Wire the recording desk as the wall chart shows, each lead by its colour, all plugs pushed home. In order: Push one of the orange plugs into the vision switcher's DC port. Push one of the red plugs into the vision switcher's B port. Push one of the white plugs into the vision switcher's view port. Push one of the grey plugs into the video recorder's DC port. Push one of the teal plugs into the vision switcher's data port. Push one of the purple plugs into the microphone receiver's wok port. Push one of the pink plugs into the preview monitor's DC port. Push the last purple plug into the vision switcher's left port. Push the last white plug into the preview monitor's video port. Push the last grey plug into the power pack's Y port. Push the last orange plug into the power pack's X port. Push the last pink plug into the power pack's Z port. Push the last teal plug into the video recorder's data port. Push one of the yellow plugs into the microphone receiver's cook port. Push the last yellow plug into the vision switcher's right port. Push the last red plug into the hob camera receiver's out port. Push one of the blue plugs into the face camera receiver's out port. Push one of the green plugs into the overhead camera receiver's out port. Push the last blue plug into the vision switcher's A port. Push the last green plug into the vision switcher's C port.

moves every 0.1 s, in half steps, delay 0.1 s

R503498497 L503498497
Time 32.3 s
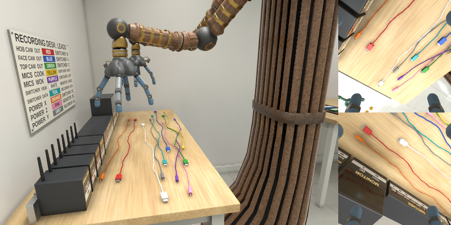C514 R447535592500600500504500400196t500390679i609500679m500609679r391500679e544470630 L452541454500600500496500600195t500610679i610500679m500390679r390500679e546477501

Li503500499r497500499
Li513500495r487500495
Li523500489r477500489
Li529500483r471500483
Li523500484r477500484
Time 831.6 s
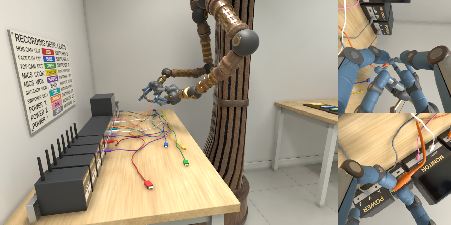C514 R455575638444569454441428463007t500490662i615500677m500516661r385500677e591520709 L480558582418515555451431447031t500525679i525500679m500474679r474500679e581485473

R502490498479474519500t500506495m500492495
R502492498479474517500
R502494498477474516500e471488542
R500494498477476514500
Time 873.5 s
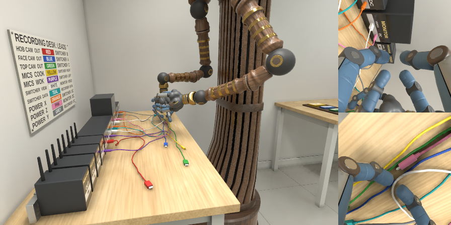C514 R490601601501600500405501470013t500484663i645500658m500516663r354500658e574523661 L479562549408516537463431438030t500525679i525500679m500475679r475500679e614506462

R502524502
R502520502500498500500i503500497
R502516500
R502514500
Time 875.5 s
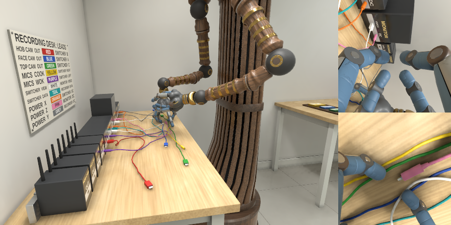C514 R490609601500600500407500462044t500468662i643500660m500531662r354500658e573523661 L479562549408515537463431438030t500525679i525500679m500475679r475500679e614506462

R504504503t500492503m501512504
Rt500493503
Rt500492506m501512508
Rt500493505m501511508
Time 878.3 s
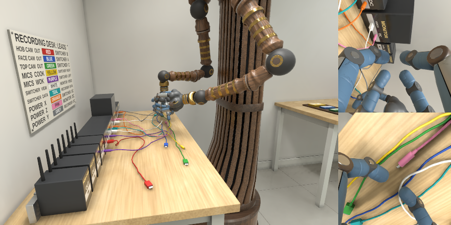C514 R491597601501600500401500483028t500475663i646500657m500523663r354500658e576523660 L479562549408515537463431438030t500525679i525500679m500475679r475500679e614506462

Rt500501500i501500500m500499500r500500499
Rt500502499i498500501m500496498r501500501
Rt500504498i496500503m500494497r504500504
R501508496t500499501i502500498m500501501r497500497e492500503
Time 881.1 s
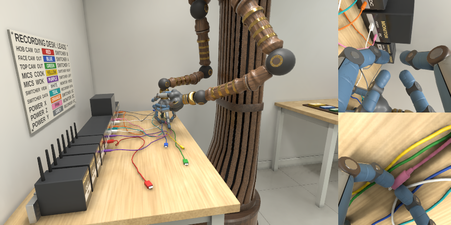C514 R491610596500600499402500481009t500486661i643500661m500514660r359500662e573524658 L479562549408515537463431438030t500525679i525500679m500475679r475500679e614506462

Rt500502499i498500502m500497499r500500499
Ri492500506r508500506
Rr508500506
Ri492500506r508500506
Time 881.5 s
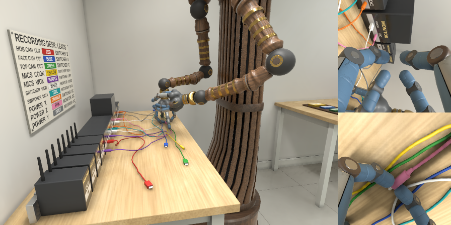C514 R491610596500600500402500481008t500486661i644500660m500513661r361500663e573524658 L479562548408515537463431438030t500525679i525500679m500475679r475500679e614506462

Ri492500506m500497498r508500506
Rt500502499
Rr508500505
Rr508500505
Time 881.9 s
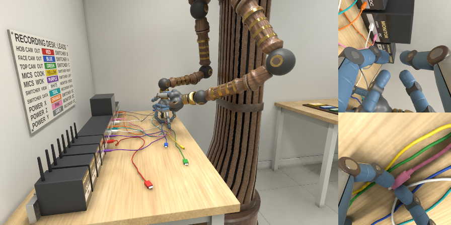C514 R491610596500600500402500481008t500486661i643500660m500513661r363500664e573524658 L479562548408515537463431438030t500525679i525500679m500475679r475500679e614506462

R501500504r508500505
R501492504r508500505
R502486502i492500506r508500505
R502480502i492500506r508500505
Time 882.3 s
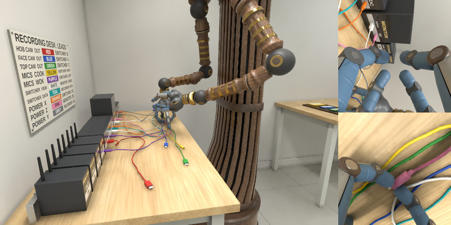C514 R491609596500600500402500481008t500486661i639500663m500513660r369500668e573524658 L479562549408515537463431438030t500525679i525500679m500475679r475500679e614506462

R502474500i492500505r508500504
R502470500i492500505r508500504
R502466502i492500505r507500504
R500468502i492500505
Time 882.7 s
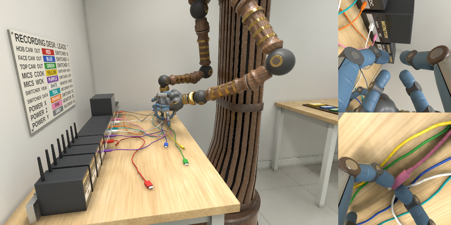C514 R491603596500600500402500481008t500486661i629500670m500513660r379500674e574524658 L479562549408515537463431438030t500525679i525500679m500475679r475500679e614506462

R502480500i491500505r504500503
Ri491500504r504500502
Ri493500504
hold
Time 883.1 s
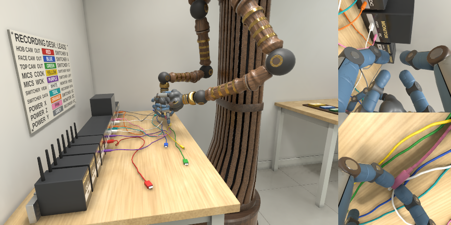C514 R491599596500600500402500481008t500486661i618500675m500513660r384500677e574524658 L479562549408515537463431438030t500525679i525500679m500475679r475500679e614506462

hold
R498498514
R496498528t500504498i500500499m500494497r498500499
R496496540m500494496r499500500
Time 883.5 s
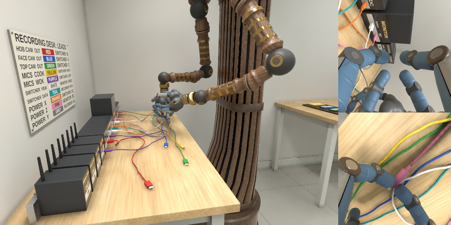C514 R490599598500600501402500481007t500486661i616500677m500513660r385500677e575524659 L479562548408515537463431438030t500525679i525500679m500475679r475500679e614506462

R495496550t500505497e511492522
R493496562m500493496
R490498571i500500501
R488498579
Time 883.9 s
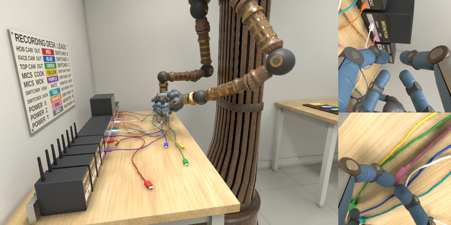C514 R489599610500600500402500481007t500486662i616500676m500513661r384500677e578522664 L479562549408515537463431438030t500525679i525500679m500475679r475500679e614506462

R488498581t500506496i499500501
R486498581
R486500581e512492518
R486500581m500492494e508494517
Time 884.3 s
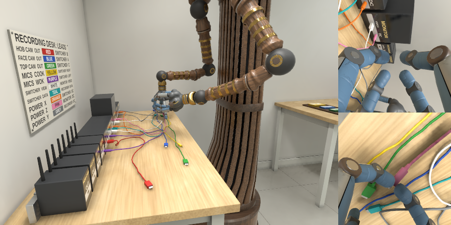C514 R486598625500600500402500481007t500487662i616500677m500513662r384500677e581520666 L479562549408515537463431438030t500525679i525500679m500475679r475500679e614506462

R486498581e508494513
R488498581e506494511
R488498581
R488498583
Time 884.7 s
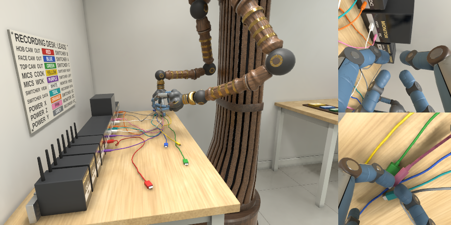C514 R483598643500600500402500481007t500487662i615500677m500513662r384500677e583519669 L479562549408516537463431438030t500525679i525500679m500475679r475500679e614506462

R486498581
R486498581
R487498577
R491498561e493500509
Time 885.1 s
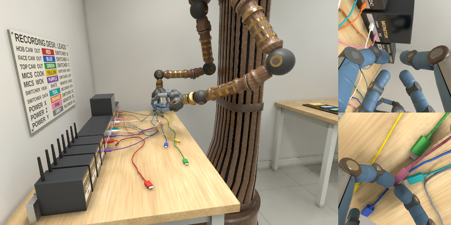C514 R479598663500600500402500481007t500487662i615500677m500513662r384500677e582519670 L479562549408516537463431438030t500525679i525500679m500475679r475500679e614506462

R494500542
R497498522
hold
hold
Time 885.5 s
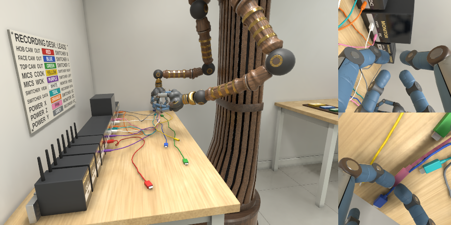C514 R478598670500600500402500481007t500487662i615500677m500513662r384500677e581519671 L479562549408516537463431438030t500525679i525500679m500475679r475500679e615506462

hold
R502500500
hold
hold
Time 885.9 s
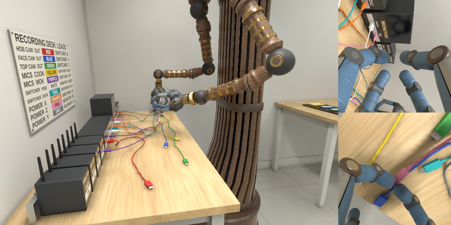C514 R478598670500600500402500481007t500487662i615500677m500513662r384500677e581519671 L479562549408516537463431438030t500525679i525500679m500475679r475500679e614506462

hold
hold
hold
hold
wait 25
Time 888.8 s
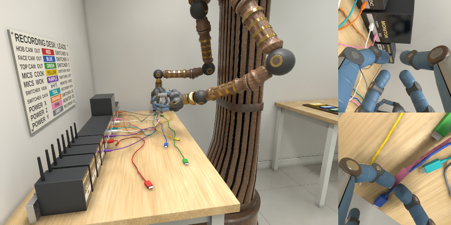C514 R478598670500600500402500481007t500487662i615500677m500513662r384500677e581519671 L479562549408516537463431438030t500525679i525500679m500475679r475500679e614506462

R500490486497494506500 L499508520500494498500
R497482467496486514500 L496516540500490498500
R497474455493480521500 L496522554496494499500
R496470445488476525500 L498524554493500503500
